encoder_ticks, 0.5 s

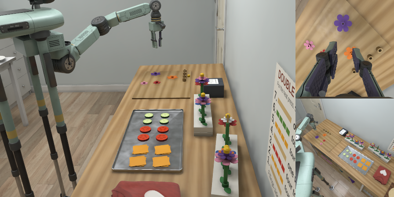R joints -23 113 90 54 71 103 61, 854 -65 1021, 0 0 -100, 100 -8 0, 29. Torso joints 616. Base. Camera -339 -1572 1479, 53 74 -40, 79 -61 -7
1786,3334,3077,2664,2854,3220,2743,29,616,0,0,2048

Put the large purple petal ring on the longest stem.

1691,3250,3106,2811,2891,3115,2704,29,616,0,0,2048
